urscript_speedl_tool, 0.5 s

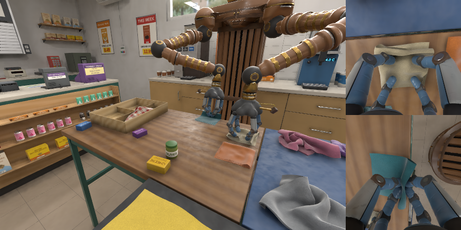R 248 367 964, -14 97 -20, 97 17 17, 10, tips 0 -16 176, 15 0 175, 1 14 175, -14 -1 176. L 345 371 701, 0 100 1, 12 0 -99, 63, tips 0 42 178, 41 0 179, 0 -41 179, -42 0 178. Base. Camera 391, -1 36 93, 100 2 0

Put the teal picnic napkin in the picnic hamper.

speedl(in_tool([0.002, 0.001, 0.000, 0.00, 0.00, 0.00]), a=5) # right
rq_move(255) # right
set_thumb([0.000, 0.012, -0.007]) # right
set_index([-0.016, 0.000, -0.011]) # right
set_middle([0.000, -0.017, -0.010]) # right
set_ring([0.018, 0.000, -0.010]) # right
speedl(in_tool([0.000, 0.000, 0.000, 0.00, 0.00, 0.00]), a=5) # left
rq_move(172) # left
set_thumb([0.000, 0.000, 0.000]) # left
set_index([0.000, 0.000, 0.000]) # left
set_middle([0.000, 0.000, 0.000]) # left
set_ring([0.000, 0.000, 0.000]) # left
set_base([0.000, 0.000, 0.000])
